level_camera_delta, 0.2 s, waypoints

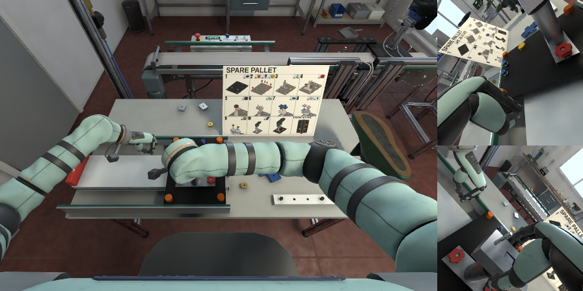R -84 513 289, 0 100 0, -5 0 100, 59, tips 13 3 105, 18 75 105, 3 75 105. L -247 598 384, 0 100 0, -87 0 -50, 0, tips 12 -33 101, 21 -40 105, 4 -41 105. Base. Head 0 54. Camera 717, 0 82 57, 100 0 0

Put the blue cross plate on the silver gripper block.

R500498500500500500501t500501500i500500500m500501500 L501499499500500500500t504477488i495512494m499512491 B500499500
